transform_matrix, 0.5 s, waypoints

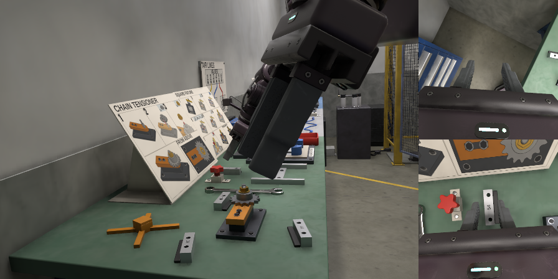R 351 -439 65, 49 -20 -85, -38 -92 0, 31. L 412 350 253, 50 0 -87, 0 -100 0, 48. Base. Camera 468 627 319, -5 -98 -18, -99 7 -8
right matrix: 0.783 -0.380 0.492 0.351 -0.322 -0.925 -0.202 -0.439 0.532 0.000 -0.847 0.065; gripper: 0.031
left matrix: 0.868 -0.002 0.496 0.412 -0.001 -1.000 -0.003 0.350 0.496 0.002 -0.868 0.253; gripper: 0.048
base: 0.000 0.000 0.000

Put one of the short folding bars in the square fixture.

right matrix: 0.783 -0.380 0.492 0.351 -0.322 -0.925 -0.202 -0.438 0.532 0.000 -0.847 0.024
left matrix: 0.868 -0.002 0.496 0.412 -0.001 -1.000 -0.002 0.350 0.496 0.001 -0.868 0.253
